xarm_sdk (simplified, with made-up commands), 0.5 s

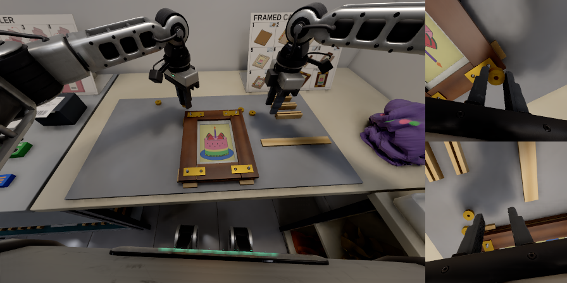R 489 -175 111, -1 1 -100, -100 -9 1, 36. L 514 112 97, 0 1 -100, 68 74 1, 23. Base. Head 2 53. Camera 114 2 408, 60 2 -80, 4 -100 0
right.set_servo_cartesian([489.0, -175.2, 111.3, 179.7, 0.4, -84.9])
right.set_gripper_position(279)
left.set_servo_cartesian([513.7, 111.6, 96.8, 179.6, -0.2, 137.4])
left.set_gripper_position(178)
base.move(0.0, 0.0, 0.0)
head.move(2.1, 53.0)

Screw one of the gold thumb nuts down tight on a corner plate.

right.set_servo_cartesian([500.5, -188.3, 113.1, 179.8, 0.2, -84.9])
left.set_servo_cartesian([508.3, 98.7, 96.6, 179.7, 0.0, 140.3])
left.set_gripper_position(1)
head.move(2.0, 52.9)
